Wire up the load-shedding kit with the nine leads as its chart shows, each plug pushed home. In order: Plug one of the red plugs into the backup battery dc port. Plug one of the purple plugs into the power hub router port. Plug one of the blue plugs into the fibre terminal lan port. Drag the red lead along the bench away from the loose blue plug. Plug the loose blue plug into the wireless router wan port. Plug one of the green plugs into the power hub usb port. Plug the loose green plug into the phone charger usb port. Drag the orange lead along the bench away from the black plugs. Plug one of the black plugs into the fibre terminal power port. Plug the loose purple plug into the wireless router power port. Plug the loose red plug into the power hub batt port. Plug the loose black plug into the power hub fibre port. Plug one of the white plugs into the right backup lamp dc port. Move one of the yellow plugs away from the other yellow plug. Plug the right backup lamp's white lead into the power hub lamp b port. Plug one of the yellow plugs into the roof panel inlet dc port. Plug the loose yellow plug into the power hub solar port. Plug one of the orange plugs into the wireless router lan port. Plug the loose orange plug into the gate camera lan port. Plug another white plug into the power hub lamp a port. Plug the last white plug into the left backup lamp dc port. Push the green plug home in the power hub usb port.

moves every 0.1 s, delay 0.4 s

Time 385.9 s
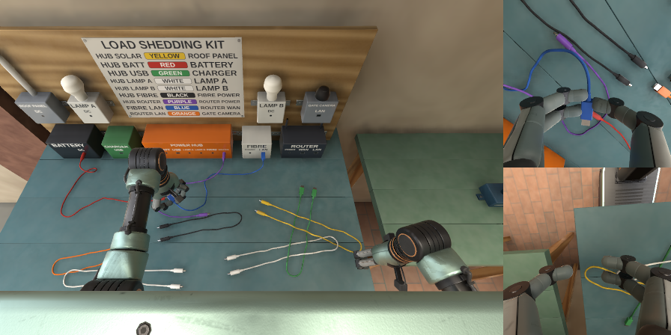C558 R587685285500600500400500501037t500473629i512526630m488526630e604610209 L439687335501600498430500428007t500514628i512493631m488487630e438628256 E500558

B502499470
B503498459
B503498449
B504497441
B504497432
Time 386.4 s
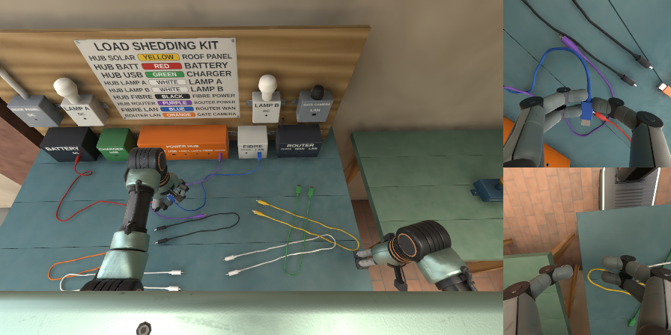C558 R588685286500600500400500501037t500473629i512526630m488526630e605610210 L439687335502600498430500428007t500514628i512493631m488487630e438628256 E500558

B505497426
B505497422
B505497419
B505496417
B505496419
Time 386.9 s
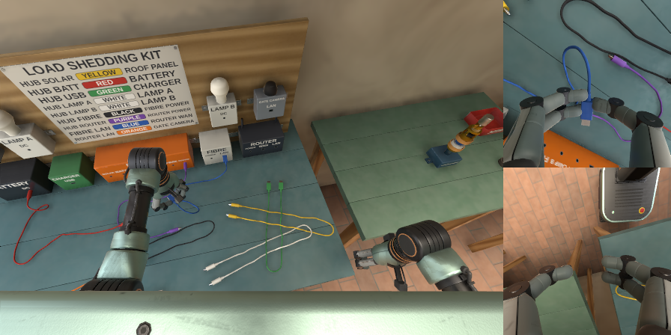C558 R587685285500600500400500501037t500473629i512526630m488526630e604610209 L439687335501600498430500428007t500514628i512493631m488487630e438628256 E500558

B505496421
B504497426
B504497432
B503498440
B503498448
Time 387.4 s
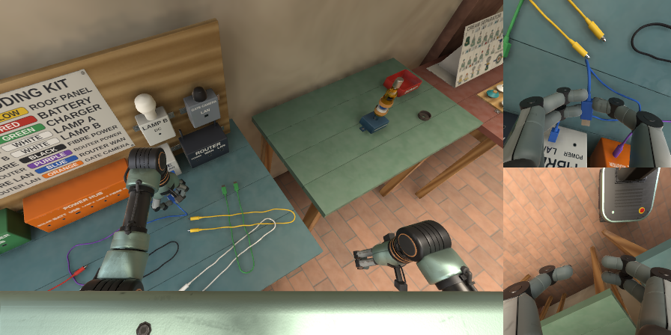C558 R587685285500600500400500501037t500473629i512526630m488526630e604610209 L439687335501600498430500428007t500514628i512493631m488487630e438628256 E500558

B503498459
B502499468
B501499480
B500500492
hold
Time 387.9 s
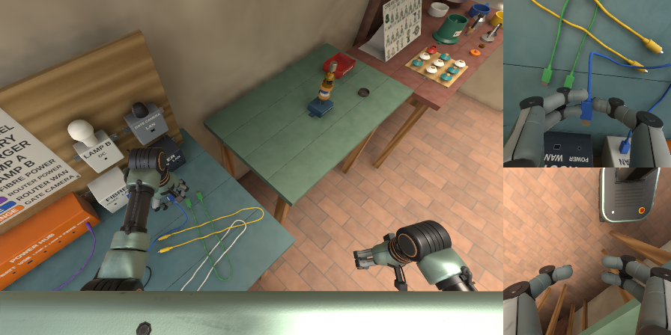C558 R587685285500600500400500501037t500473629i512526630m488526630e604610210 L439687335501600498430500428007t500514628i512493631m488487630e438628256 E500558

hold
hold
hold
hold
L494504511
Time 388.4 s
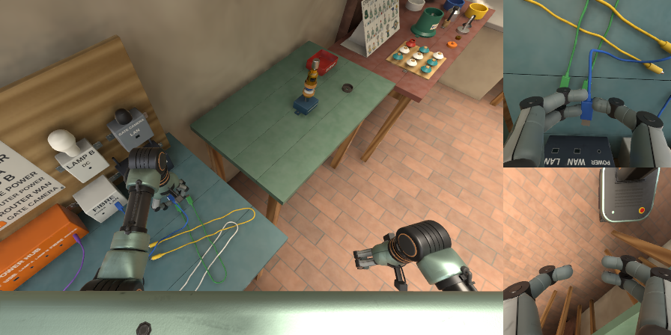C558 R587685285500600500400500501037t500473629i512526630m488526630e604610209 L439687335501600498430500428007t500514628i512493631m488487630e438628256 E500558

L487509523
L479513532
L476515532
L476513527
L480510519501499500500
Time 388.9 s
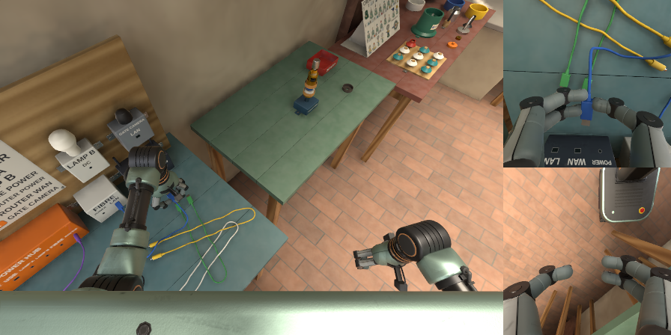C558 R587685286500600500400500501037t500473629i512526630m488526630e604610210 L436689340501600498430500428007t500514628i512493631m488487630e436626262 E500558

L488505509
L496501502501500500500
hold
hold
hold
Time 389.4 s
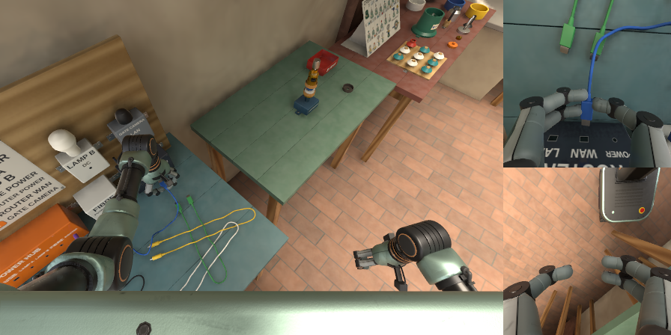C558 R588685285500600500400500501037t500473629i512526630m488526630e604610209 L426695351502600498431500428007t500514628i512493631m488487630e431620275 E500558

hold
hold
L496499503503500498500
L492498508505499495500
L490498510505499494500
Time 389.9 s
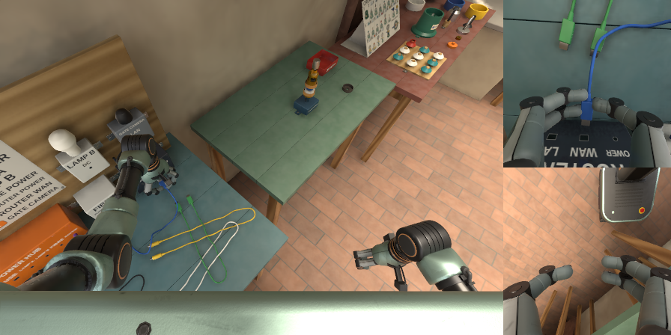C558 R587685285500600500400500501037t500473629i512526630m488526630e604610209 L426695352502600498431500428007t500514628i512493631m488487630e431620275 E500558

L491498509504500495500
L493499506503500498500
L496500503
L497500502
L497500501
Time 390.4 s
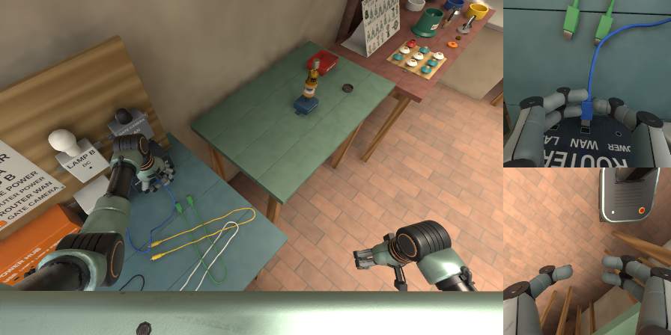C558 R587685285500600500400500501037t500473629i512526630m488526630e604610209 L423695356508600505431509428007t500514628i512493631m488487630e426619276 E500558

L497500501
L497498502
L495498504
L493498506
L491497507
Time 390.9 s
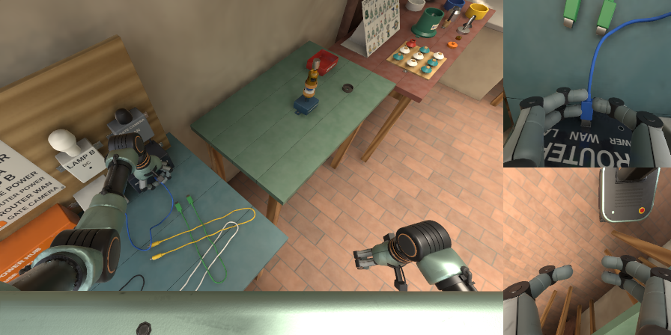C558 R587685285500600500400500501037t500473629i512526630m488526630e604610209 L421696358509599506432510428007t500514628i512493631m488487630e425618277 E500558

L491497508
L489497510
L488497511
L490497509
L490496508
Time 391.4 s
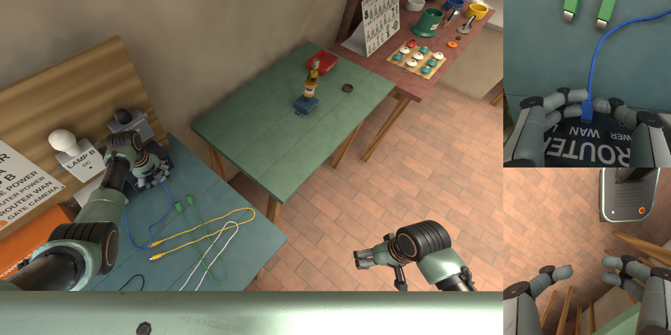C558 R587685286500600500400500501037t500473629i512526630m488526630e604610210 L419696360509599505432510428007t500514628i512493631m488487630e424616281 E500558

hold
hold
L496498502
L502499498
L502499497
